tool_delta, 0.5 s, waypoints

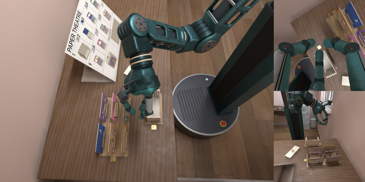R -44 509 155, -15 86 -48, -50 35 79, 19, tips 0 -18 153, 16 9 152, -15 9 152. Base. Camera 788, -9 91 40, 99 10 0

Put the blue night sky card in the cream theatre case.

R554528486483518558501t500500500i500500500m500500500
